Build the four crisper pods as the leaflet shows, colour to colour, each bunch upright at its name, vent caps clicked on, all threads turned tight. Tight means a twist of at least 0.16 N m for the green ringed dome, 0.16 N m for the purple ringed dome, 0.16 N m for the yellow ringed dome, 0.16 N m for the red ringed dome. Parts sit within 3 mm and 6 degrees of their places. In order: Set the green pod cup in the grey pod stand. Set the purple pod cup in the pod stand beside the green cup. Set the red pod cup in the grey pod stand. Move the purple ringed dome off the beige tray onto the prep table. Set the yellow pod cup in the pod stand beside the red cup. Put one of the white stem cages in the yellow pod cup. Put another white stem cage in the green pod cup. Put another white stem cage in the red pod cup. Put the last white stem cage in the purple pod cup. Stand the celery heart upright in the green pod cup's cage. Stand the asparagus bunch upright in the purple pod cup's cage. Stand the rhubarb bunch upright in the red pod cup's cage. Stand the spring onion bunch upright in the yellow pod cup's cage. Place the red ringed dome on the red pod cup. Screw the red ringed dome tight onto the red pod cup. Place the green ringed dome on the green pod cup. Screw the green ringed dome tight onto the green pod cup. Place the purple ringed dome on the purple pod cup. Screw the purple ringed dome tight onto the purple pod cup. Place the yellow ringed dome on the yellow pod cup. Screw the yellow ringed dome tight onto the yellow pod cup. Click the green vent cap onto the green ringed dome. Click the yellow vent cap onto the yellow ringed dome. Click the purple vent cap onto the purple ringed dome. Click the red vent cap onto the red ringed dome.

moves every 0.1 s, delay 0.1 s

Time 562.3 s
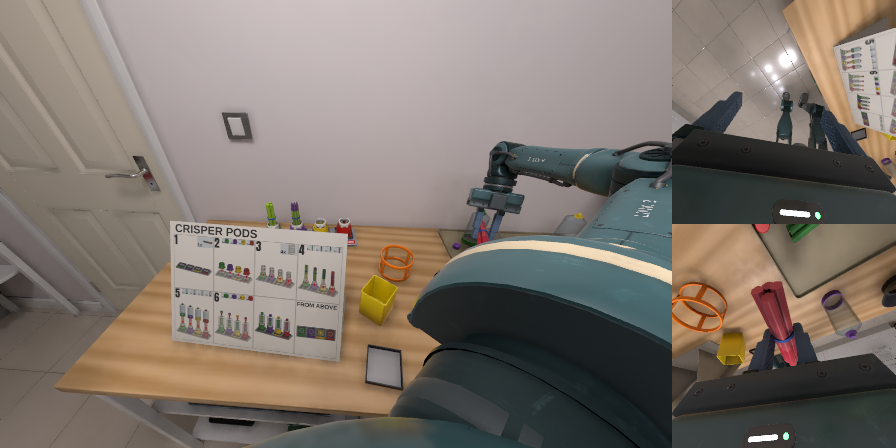C535 R598597368485592464592500461027e602532314 L382549273500600499575501566110e384506199 E459536

hold
hold
hold
hold
R497491503502498499500
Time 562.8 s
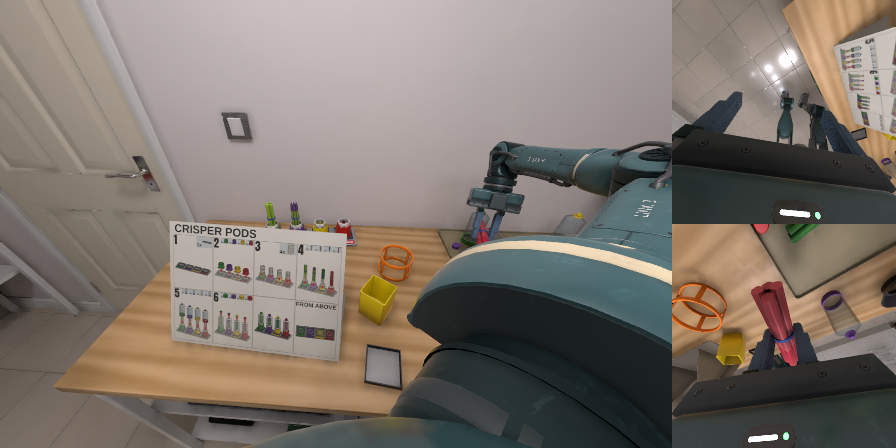C535 R598597368485592464592500461027e603532314 L382550273500600499575501566110e385506199 E459536

R492483509506494498500
R482481522515487496500
R471484535523480494500
R464489542527476495500
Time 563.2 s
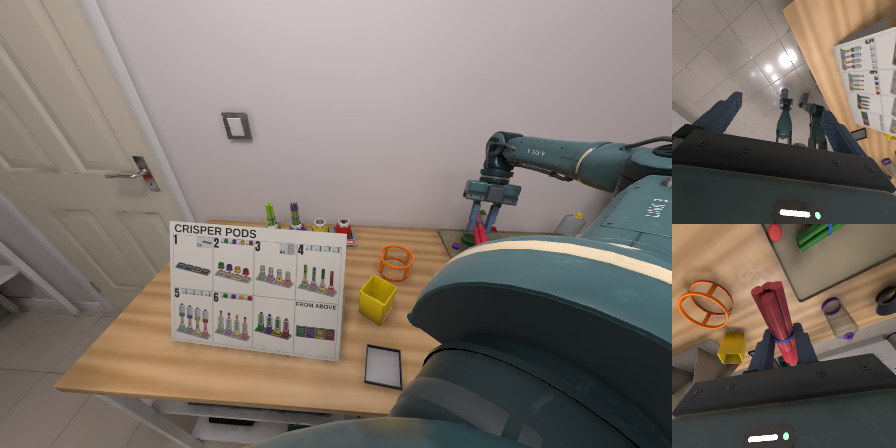C535 R593591375494597477597500474027e603530313 L382550273500600499575501566110e385506199 E459536

R461494544529475498500
R460498544529474501500
R459499544529474503500
R457501543529475506500
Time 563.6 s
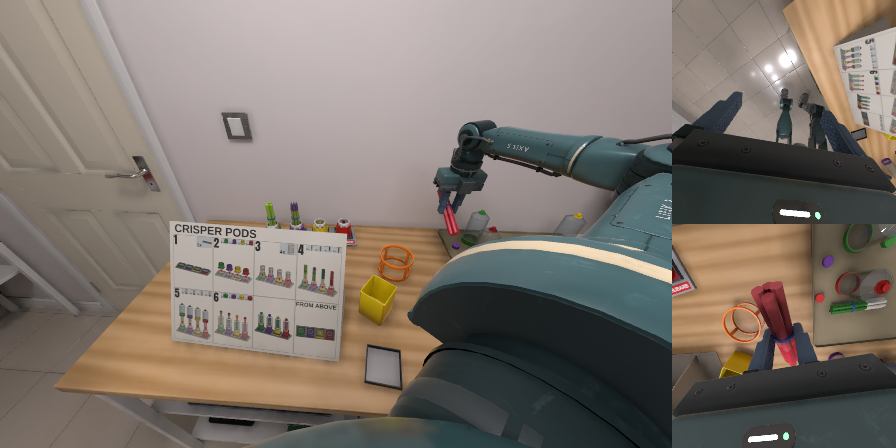C535 R576588393497598519599500512027e603530313 L382550273500600499575501566110e385506199 E459536

R455501542529475509500
R455502541528474512500
R456503539526474514500
R461503534522478514500
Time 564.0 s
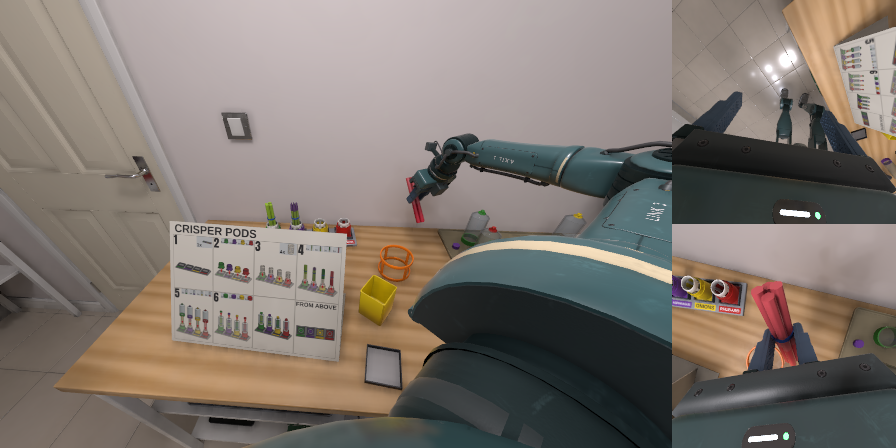C535 R557588411471581551587501549027e602535316 L382550273500600499575501566110e385506199 E459536

R467504528517482513500
R470505525515484513500
R472508523513485513500
R475511521512486512500
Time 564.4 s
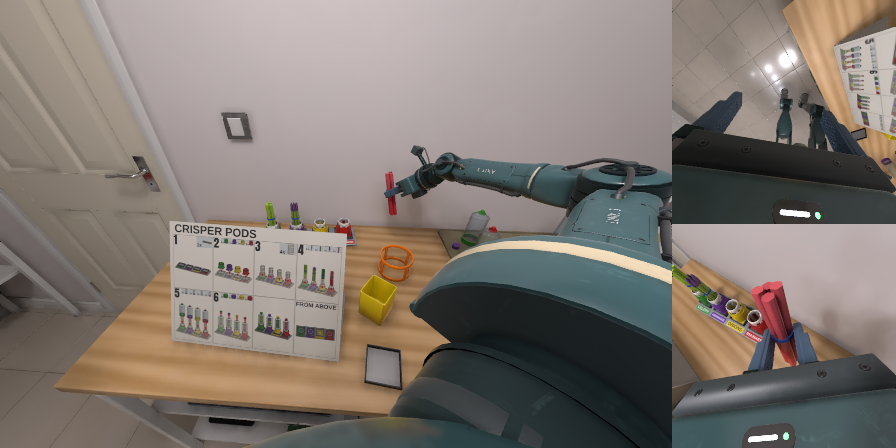C535 R540591424439555556569501573027e596543324 L382550273500600499575501566110e385506199 E459536

R476512520511486512500
R482514514509490509500
R490515507505494506500
R497511502
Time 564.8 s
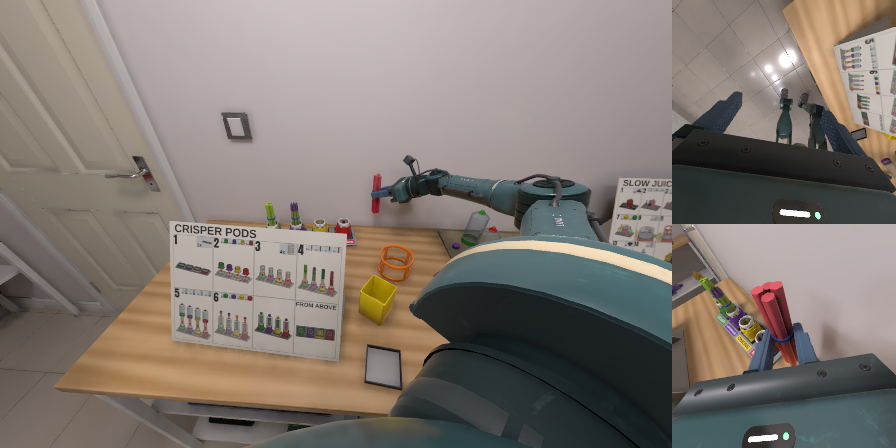C535 R533596430425540552557500582027e586552331 L382550273500600499575501566110e385506199 E459536

R499507500
hold
R500501500
hold
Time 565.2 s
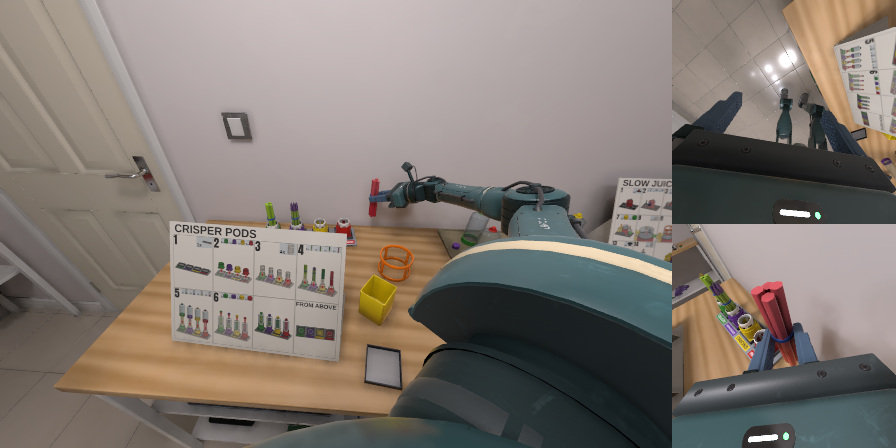C535 R533599431424539552556501583027e585553332 L382550273500600499575501566110e385506199 E459536

hold
R500500500501500500500
hold
hold
hold
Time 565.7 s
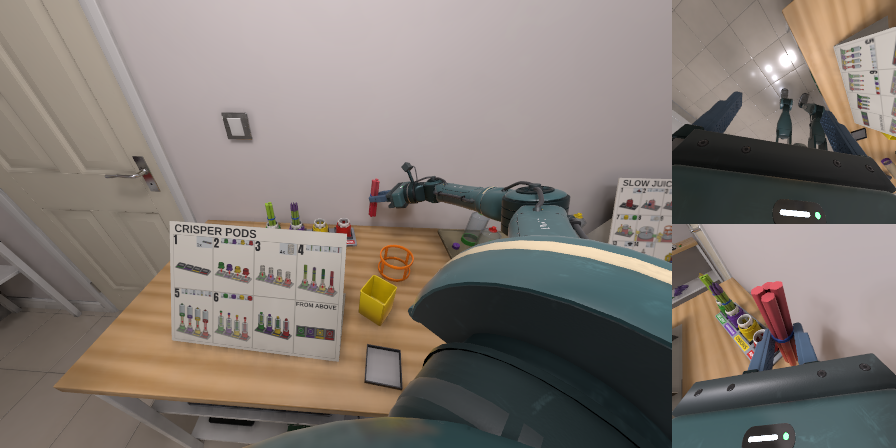C535 R533599431424539552556500583027e585553332 L382550273500600499575501566110e385506199 E459536

R491499499
R479499498
R462500496
R451501494
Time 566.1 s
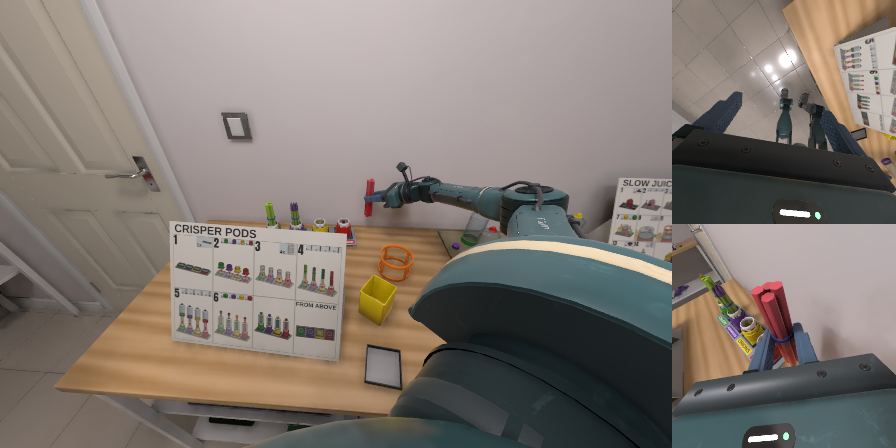C535 R524599430424539552556500583027e584554332 L382550273500600499575501566110e385506199 E459536

R449500494
R456501495
R473507497
R488514499
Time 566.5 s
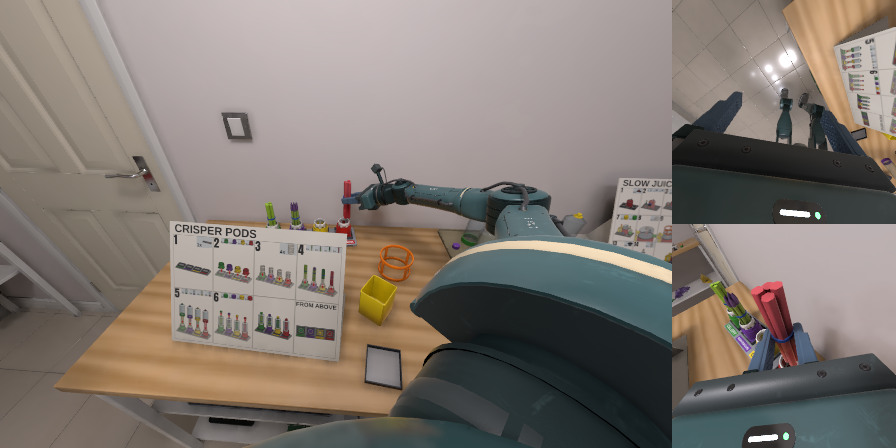C535 R506600428424539552556500583027e579556335 L382550273500600499575501566110e385506199 E459536

R498514500
R500511500
hold
R500502499
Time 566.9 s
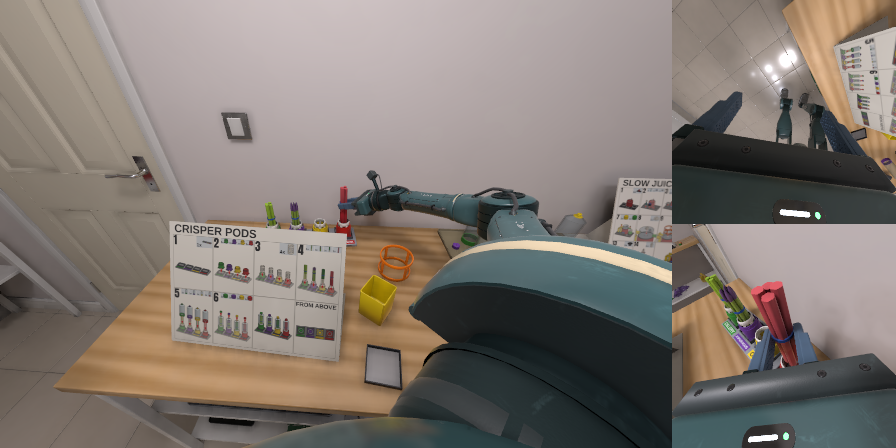C535 R505605428424539552556500583027e578558336 L382550273500600499575501566110e385506199 E459536

hold
hold
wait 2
R500508500
R500518500
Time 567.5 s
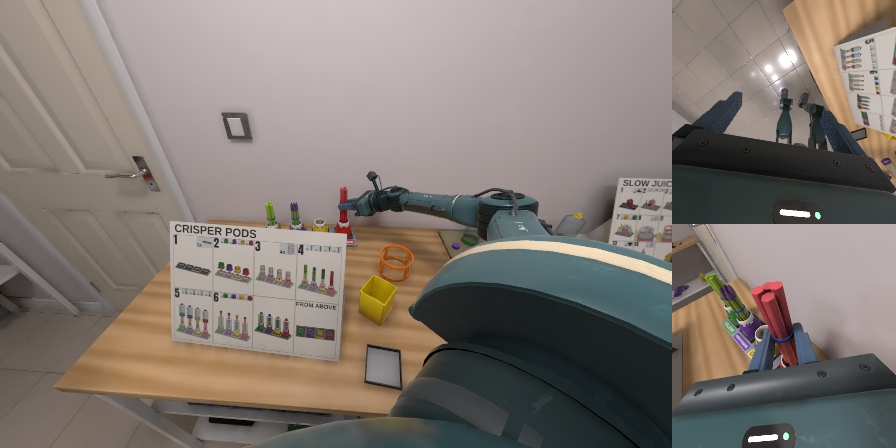C535 R505605428424539552556500583027e578559336 L382550273500600499575501566110e385506199 E459536

R500527500
R500528501
R500522500
R500514500
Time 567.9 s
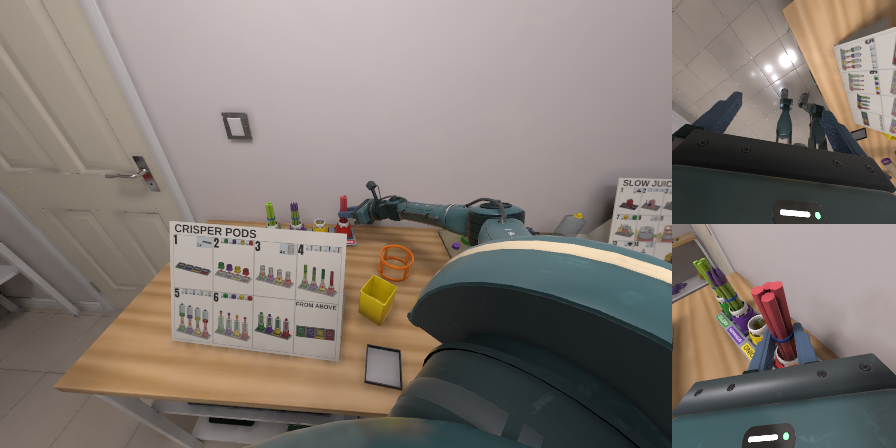C535 R505616428424539552556500583027e573566336 L382550273500600499575501566110e385506199 E459536

R501506500
hold
hold
hold
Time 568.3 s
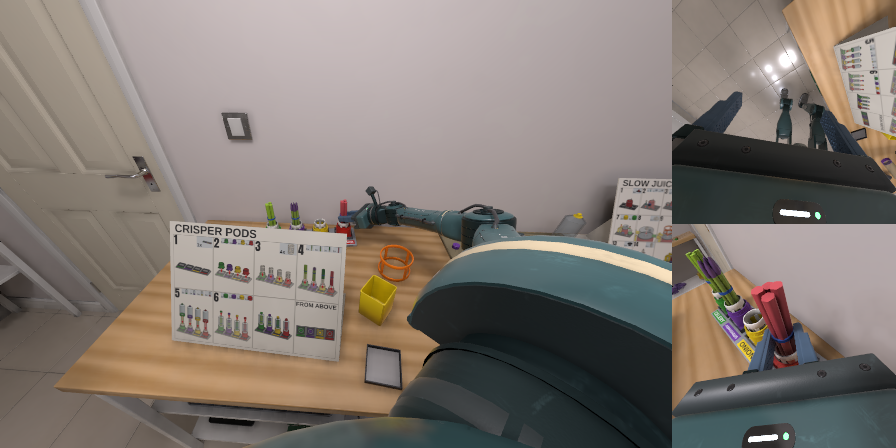C535 R505618428423538552556500583027e573567336 L382550273500600499575501566110e385506199 E459536

hold
R500500500500500500500
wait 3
R500500500500500500515
hold
hold
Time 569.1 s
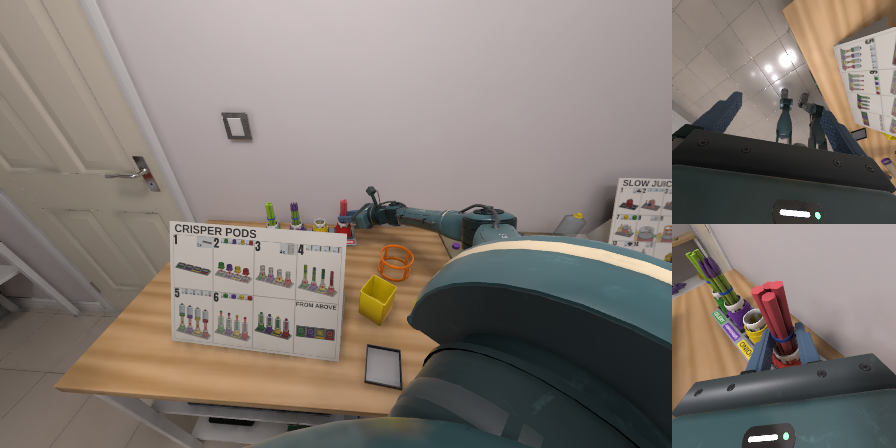C535 R505618428424538552556500583042e573567336 L382550273500600499575501566110e385506199 E459536

hold
R500497500
R500489500
R500475500
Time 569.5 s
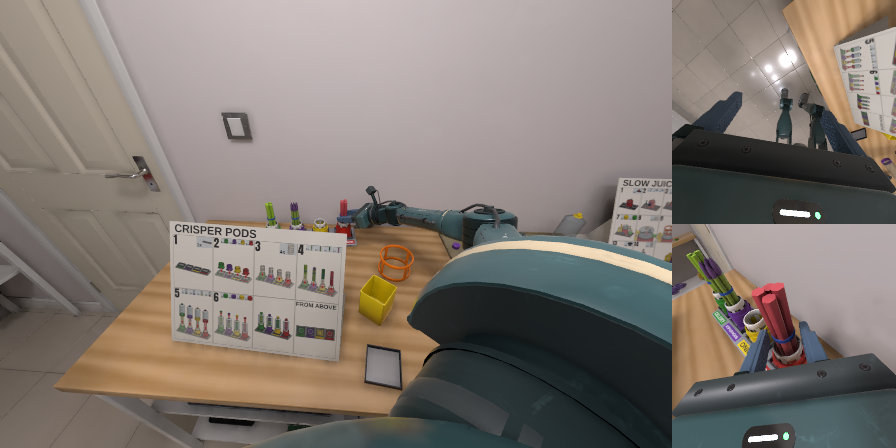C535 R505615428424538552556500583042e574566335 L382550273500600499575501566110e385506199 E459536

R500456500
R504446498499499498500
R513450493496498494500
R526464487492496488496
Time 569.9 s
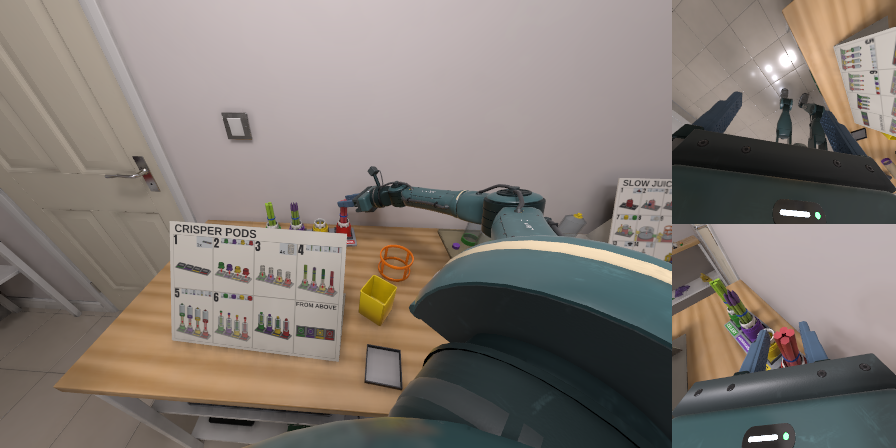C535 R509594426425545549554500584041e582552334 L382550273500600499575501566110e385506199 E459536

R544483479488494482500
R557499473486492476500
R563509471485491473500
R563514471486491473500
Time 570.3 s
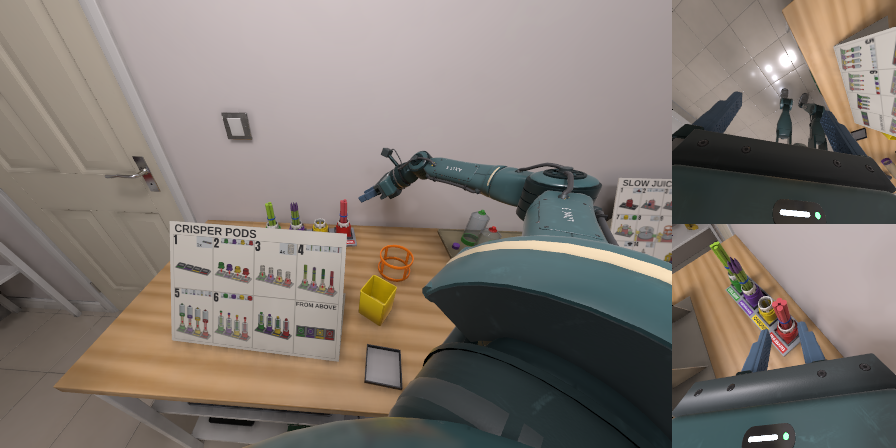C535 R530593416439573532546499589038e590544329 L382550273500600499575501566110e385506199 E459536

R562516471487492473500
R562518471488492472500
R562518471488491472500
R563518471489491472500
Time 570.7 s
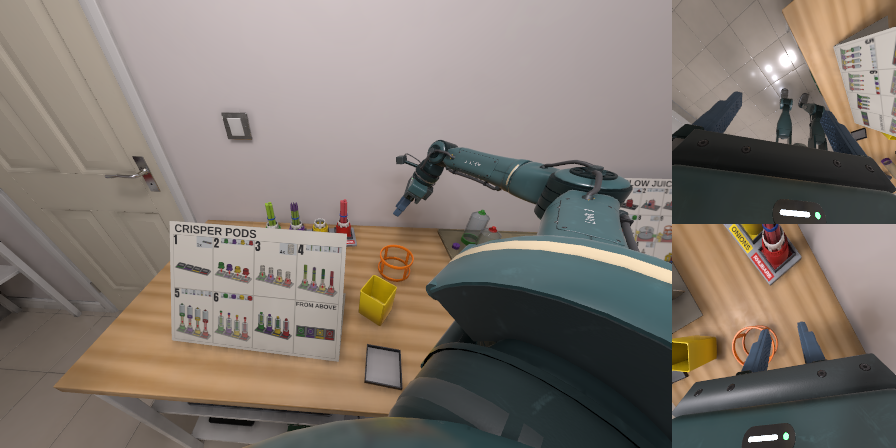C535 R557601403471595511535500594038e594543326 L382550273500600499575501566110e385506199 E459536

R563518472490491471500
R562519473491491471500
R562519473492491471500
R562519474493491472500
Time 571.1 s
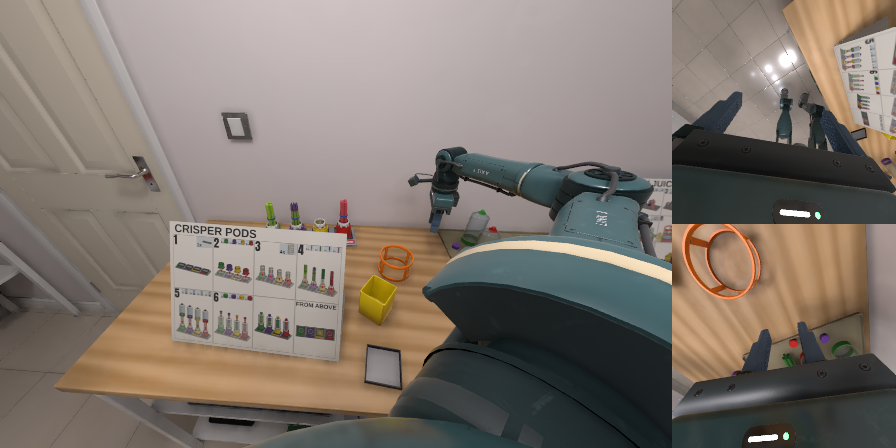C535 R584609392513599497523500597038e597542322 L382550273500600499575501566110e385506199 E459536

R561520475494491472500
R558524476495491473500
R555528478497492474500
R547531481498494478500
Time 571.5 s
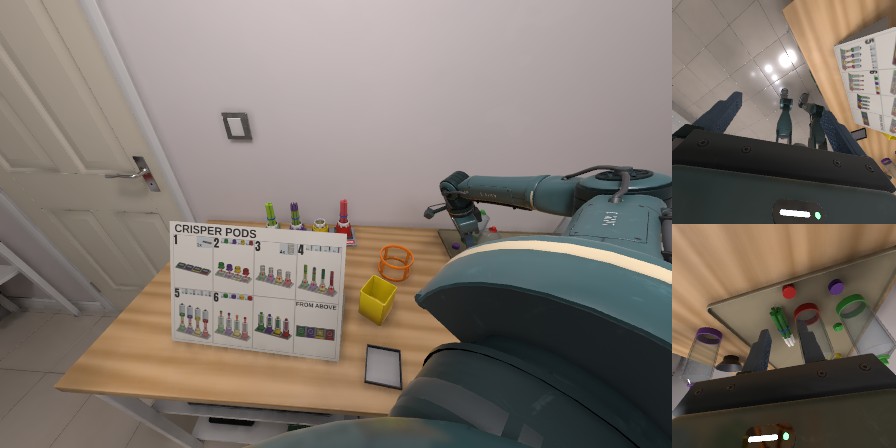C535 R612621380555583495509500600038e600541319 L382550273500600499575501566110e385506199 E459536

R532531487499496485500
R517526493499497492500
R506516497
R501507499500500499500
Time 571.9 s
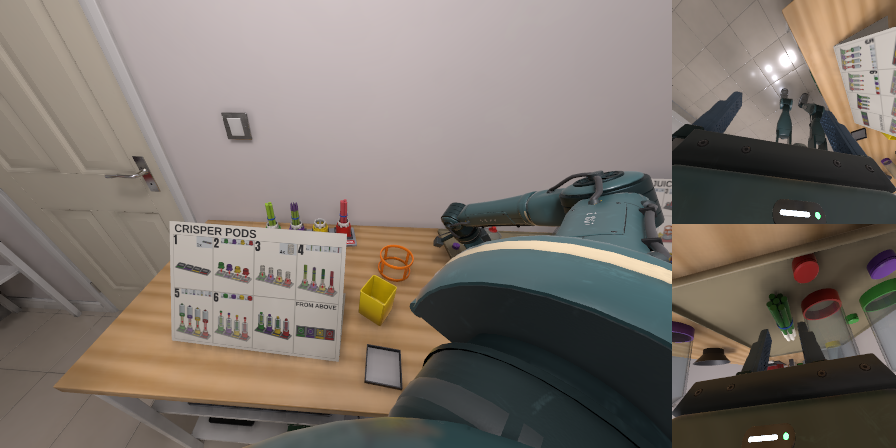C535 R619630377564577496506500600038e598543321 L382550273500600499575501566110e385506199 E459536

hold
hold
hold
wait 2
R499508500
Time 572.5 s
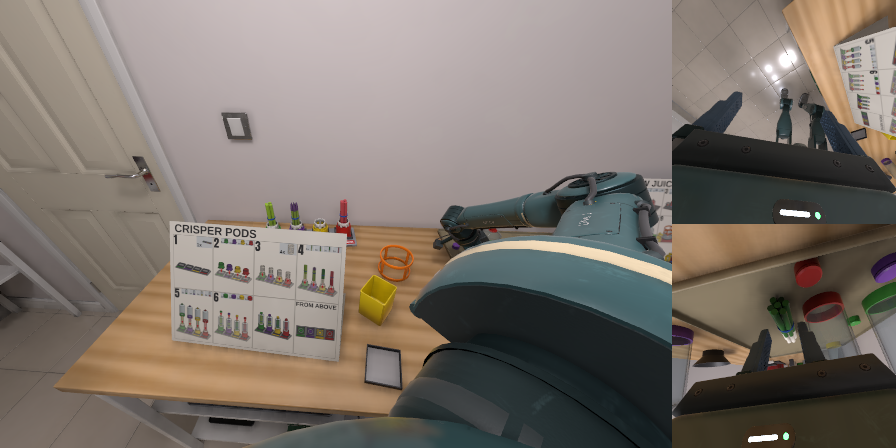C535 R618630377564576496506500600038e598543321 L382550273500600499575501566110e385506199 E459536

R499517500
R499520500
R500518500500500500495
R500511499
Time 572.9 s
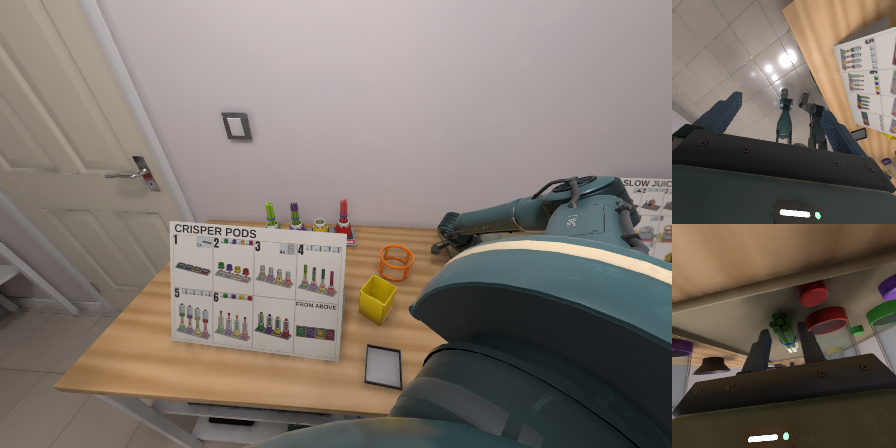C535 R618638377564576496506500600038e595546324 L382550273500600499575501566110e385506199 E459536

R500504500500500500495
hold
hold
R499500500500500500495
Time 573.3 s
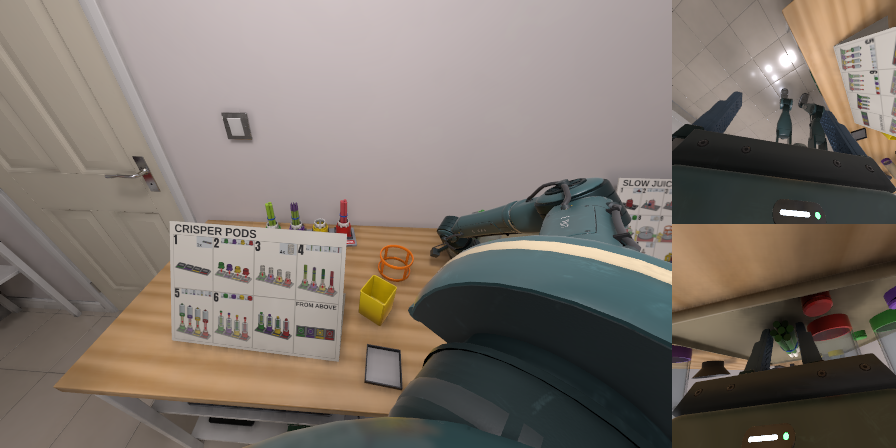C535 R618639377564576496506500600029e595547325 L382550273500600499575501566110e385506199 E459536

hold
R500500500500500500495
hold
R500500500500500500495
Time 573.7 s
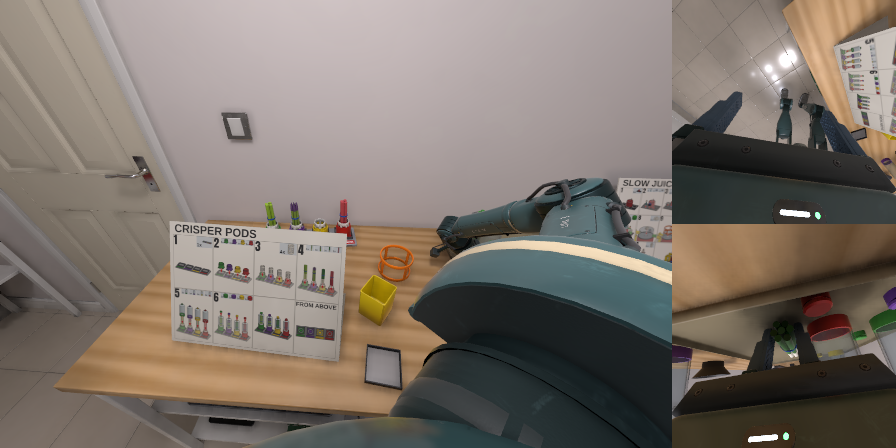C535 R618639377564576496506500600029e595547325 L382550273500600499575501566110e385506199 E459536

R500498500500500500504
R500490500
R499479500
R496463501500501502500
R492450502500502503500
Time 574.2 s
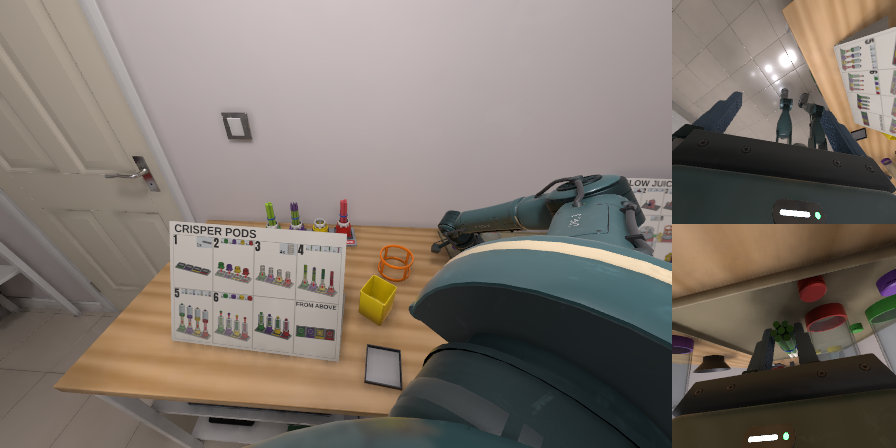C535 R617630378563577496506500600028e598543321 L382550273500600499575501566110e385506199 E459536

R486444503501504505500
R478445504501505507500
R470449506501507510500
R462454507501509512500
